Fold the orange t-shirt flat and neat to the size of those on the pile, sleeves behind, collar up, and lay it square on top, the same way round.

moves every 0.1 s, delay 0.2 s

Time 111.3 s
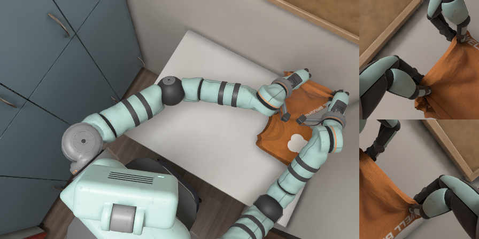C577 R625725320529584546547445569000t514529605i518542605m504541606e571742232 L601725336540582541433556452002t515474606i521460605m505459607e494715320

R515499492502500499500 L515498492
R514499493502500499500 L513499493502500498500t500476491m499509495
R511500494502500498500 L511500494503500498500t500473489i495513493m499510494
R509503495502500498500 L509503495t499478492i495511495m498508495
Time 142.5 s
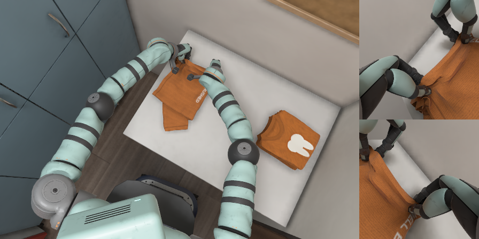C577 R533780364497600502537499593000t514529605i518542605m504540605e547715272 L508780379513599494429505430001t514474606i519460605m506460606e437725311

R501498499503500498500t499491500i500516500m499517500 L500497500503500498500t498506499i499483501m500485500
R501498499503500498500t499488500i500516499m499516499 L500498499503499498500t499508499i499484499m500486499
R501498500503500499500m500510500 L501498499503499498500m500490499
R501498500503500499500t500496500i500504500m500504500 L501497499503500498500t500503500i499496500m500495500
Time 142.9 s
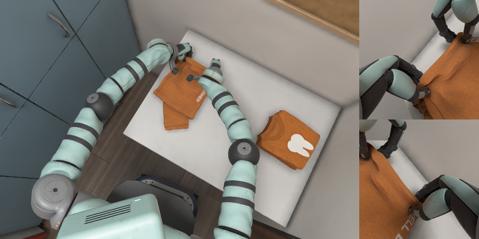C577 R534780365501600507537493593019t513524604i517555605m503555605e548715272 L508780380515599498429510430019t513477605i519445606m503446606e436726311

R501498500503500498500 L501498499503500499500m500498500
R501498500503500498500 L501498500504499498500i500501500
R502497501504500498500 L501497501504499498500
R502497502505500498500 L502497502504500498500
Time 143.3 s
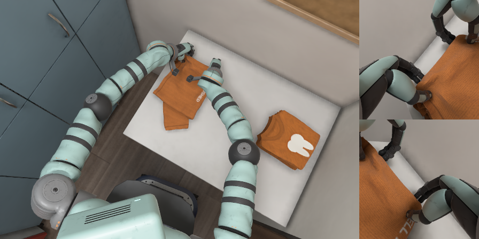C577 R535780366503599511537488592027t513520604i517559605m503559605e548715272 L509780381518598503430515430027t513480605i518441606m503441605e435727311

R503498503505500497500 L503497503505500497500
R504498504506501497500 L503497503506499497500
R504497505507501497500 L503497504507499496500
R505497505507500496500e491502503 L504497505507499496500
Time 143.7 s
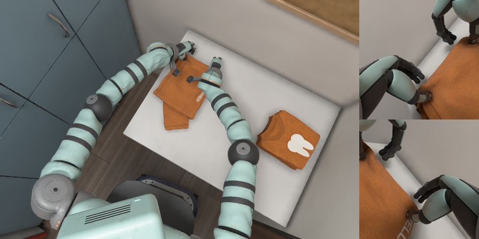C577 R536780368507598519537480591027t513520604i517559605m503559605e547716272 L510780383521597511431523431027t513480605i518442605m503441605e435728310

R505498506507500495500 L504498506507498496500
R505497508508500495500 L505497507508498496500
R505498508508501496500 L506497507508499495500
R504498505508501496500 L504497505508499496500
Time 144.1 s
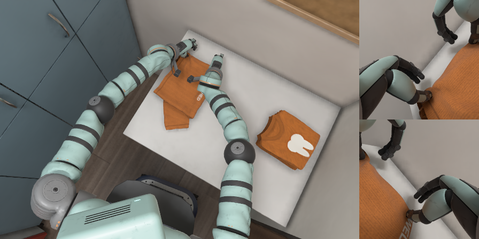C577 R539779373514595530535467588027t513520604i517559605m503559605e543717272 L513779388527594521435534432027t513481605i518442605m503441605e438729309

R503496502507500496500 L502496502507499497500
R501493499 L500493499
R500490497 L499490496
R500487497 L499487495
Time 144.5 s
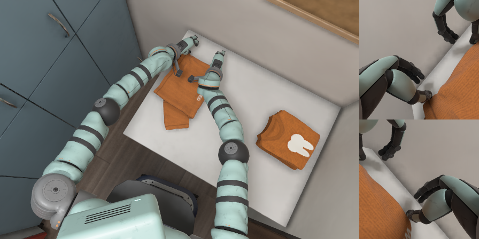C577 R540778375518591538534458584027t513520604i517559605m503559605e541719272 L514778391532590530437543435027t513480605i518442605m503441605e441729308

R499486496 L498485494
R499485495 L498484493499500500500
R499486495499500501500 L497485494e489496505
R498487495 L498486494e491495504
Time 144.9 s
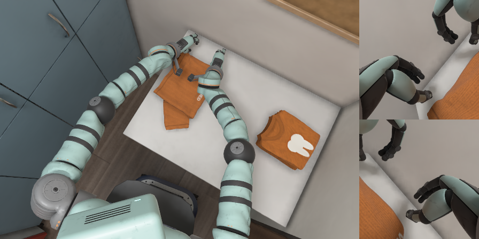C577 R540773375518591538534458584027t513520604i517559605m503559605e546715272 L514773390531590529437543435027t513480605i518442605m503441605e436729310

R499488495 L498489494
R499493496 L498493495
R500497497
hold
